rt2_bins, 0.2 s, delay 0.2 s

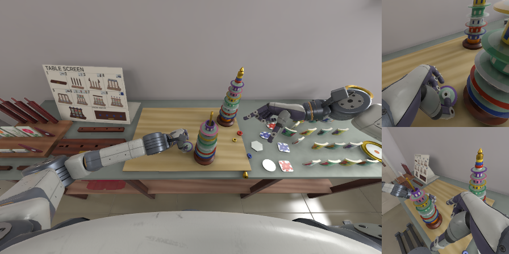R 405 -237 241, -36 66 -66, 88 47 -1, 70, tips 15 -12 123, 16 101 125, 6 43 74, -10 40 66, -21 39 60. L 453 17 39, -4 -47 -88, -100 9 0, 23, tips 16 -20 106, 17 -74 108, 7 -43 74, -10 -41 66, -22 -39 60. Base. Head 0 52. Camera 125 0 599, 62 0 -79, 0 -100 0

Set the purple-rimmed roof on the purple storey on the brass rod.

0 128 128 128 128 128 128 69 128 128 128 128 128 128 128 128 128 128 128 128 128 128 128 128 128 120 128 128 128 214 128 126 129 128 130 129 128 128 128 128 128 128 128 128 128 128 128 128 128 128
